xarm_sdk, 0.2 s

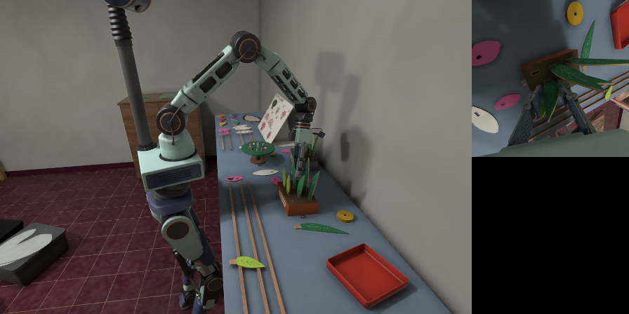R 485 -170 947, -26 -24 -94, -29 -90 31, 38. Base. Camera -93 -897 1460, 34 83 -43, 92 -40 -4
arm.set_servo_cartesian([485.4, -169.9, 947.5, 161.5, 9.3, -21.1])
arm.set_gripper_position(232)
base.move(0.0, 0.0, 0.0)

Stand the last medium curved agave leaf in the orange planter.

arm.set_servo_cartesian([485.0, -170.8, 940.5, 161.5, 9.3, -21.1])
arm.set_gripper_position(196)
base.move(0.0, 0.1, 0.0)
